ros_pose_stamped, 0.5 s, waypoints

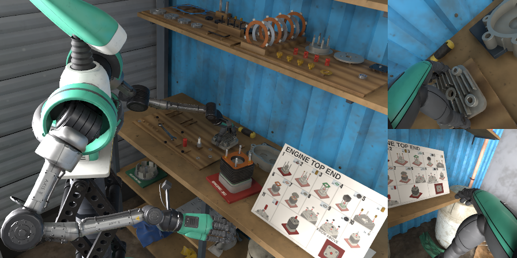R 384 -292 165, 51 29 -81, 84 -38 39, 96, tips 15 -21 118, 21 115 119, 4 116 120, -12 116 116, -28 111 97. L 575 405 42, 1 3 -100, -82 -57 -2, 96, tips 16 9 124, 21 -106 123, 4 -105 125, -13 -104 122, -28 -102 104. Base. Camera 184 -1098 1038, 13 84 -52, 99 -12 5
right_pose: {position: {x: 0.3838, y: -0.2923, z: 0.1654}, orientation: {x: 0.772, y: 0.557, z: 0.303, w: 0.033}}
right_gripper: {position: 0.0960}
right_thumb: {thumb_x: 0.0155, thumb_y: -0.0207, thumb_z: 0.1181}
right_index: {index_x: 0.0214, index_y: 0.1153, index_z: 0.1187}
right_middle: {middle_x: 0.0037, middle_y: 0.1157, middle_z: 0.1201}
right_ring: {ring_x: -0.0122, ring_y: 0.1156, ring_z: 0.1165}
right_little: {little_x: -0.0277, little_y: 0.1114, little_z: 0.0972}
left_pose: {position: {x: 0.5747, y: 0.4050, z: 0.0419}, orientation: {x: -0.886, y: 0.463, z: 0.003, w: 0.013}}
left_gripper: {position: 0.0960}
left_thumb: {thumb_x: 0.0163, thumb_y: 0.0091, thumb_z: 0.1236}
left_index: {index_x: 0.0208, index_y: -0.1062, index_z: 0.1234}
left_middle: {middle_x: 0.0036, middle_y: -0.1050, middle_z: 0.1249}
left_ring: {ring_x: -0.0125, ring_y: -0.1045, ring_z: 0.1221}
left_little: {little_x: -0.0280, little_y: -0.1016, little_z: 0.1038}
base: {forward: 0.0000, left: 0.0000, turn_left: 0.000}

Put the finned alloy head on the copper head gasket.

right_pose: {position: {x: 0.3831, y: -0.2927, z: 0.1655}, orientation: {x: 0.772, y: 0.557, z: 0.304, w: 0.033}}
right_gripper: {position: 0.0956}
right_thumb: {thumb_x: 0.0155, thumb_y: -0.0209, thumb_z: 0.1180}
right_index: {index_x: 0.0214, index_y: 0.1154, index_z: 0.1187}
right_middle: {middle_x: 0.0038, middle_y: 0.1159, middle_z: 0.1196}
right_ring: {ring_x: -0.0121, ring_y: 0.1154, ring_z: 0.1169}
right_little: {little_x: -0.0279, little_y: 0.1133, little_z: 0.0964}
left_pose: {position: {x: 0.5739, y: 0.4038, z: 0.0451}, orientation: {x: -0.886, y: 0.463, z: 0.003, w: 0.014}}
left_gripper: {position: 0.0848}
left_thumb: {thumb_x: 0.0142, thumb_y: -0.0280, thumb_z: 0.1256}
left_index: {index_x: 0.0195, index_y: -0.0864, index_z: 0.1274}
left_middle: {middle_x: 0.0037, middle_y: -0.0943, middle_z: 0.1259}
left_ring: {ring_x: -0.0121, ring_y: -0.0987, ring_z: 0.1228}
left_little: {little_x: -0.0279, little_y: -0.1019, little_z: 0.1038}
